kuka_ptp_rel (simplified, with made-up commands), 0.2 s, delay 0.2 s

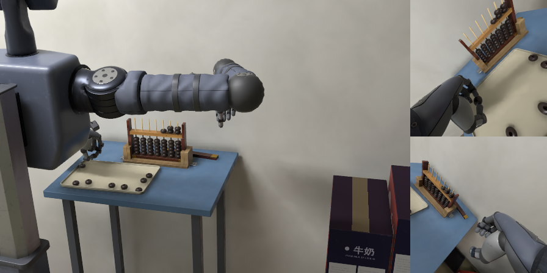R joints 112 84 -118 113 -99 47 -166, 497 -380 1077, 0 0 -100, 95 30 0, 33, tips 15 23 125, 21 71 125, 4 71 126, -12 72 122, -28 73 109. L joints 63 35 -100 122 20 -80 91, 430 65 912, 0 0 -100, -99 12 0, 8, tips 18 -31 106, 18 -64 107, 7 -44 67, -10 -40 60, -21 -40 55. Torso joints 796. Camera -1049 -842 1707, 87 29 -39, 31 -95 -2

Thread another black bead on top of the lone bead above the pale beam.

R: PTP_REL {A1 -0.08, A2 -0.09, A3 -0.05, A4 -0.28, A5 0.21, A6 -0.15, A7 -0.25}
R: GRIP(33.2)
L: PTP_REL {A1 2.91, A2 -5.99, A3 2.60, A4 -5.78, A5 4.74, A6 -1.08, A7 -2.02}
L: GRIP(0.0)
L: SET_middle({middle_x 0.0, middle_y 0.0, middle_z -1.4})
L: SET_little({little_x -0.1, little_y -0.2, little_z -0.9})
